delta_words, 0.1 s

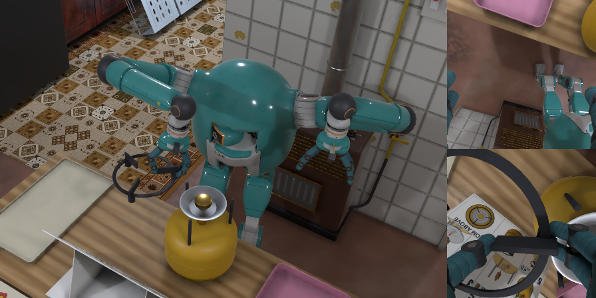R -88 1169 1205, -19 98 -4, 97 19 17, 52, tips 0 -35 145, 12 35 147, -12 34 146. L 368 1107 1167, 0 100 0, -97 0 25, 126, tips 0 75 145, 12 -74 147, -12 -74 147. Base. Camera 1524, 5 66 75, 100 -7 0

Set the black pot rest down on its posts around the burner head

R right 53 up 5 near 11 cw 2 close 15t500523493i500481496m500483496 L right 0
